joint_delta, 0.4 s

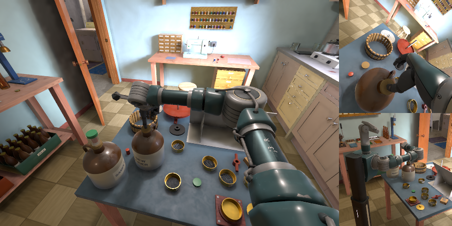R joints 94 33 -96 86 -121 82 -93, 661 -129 242, -2 3 -100, 86 -50 -4, 62, tips 15 8 125, 24 85 125, 7 85 125, -10 40 66, -22 39 60. Torso joints 703. Base. Camera 133 -35 679, 75 -29 -60, -37 -93 0

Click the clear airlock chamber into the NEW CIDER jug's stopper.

R525570500577491517499499t501501499i500500500l500500500 B500500500
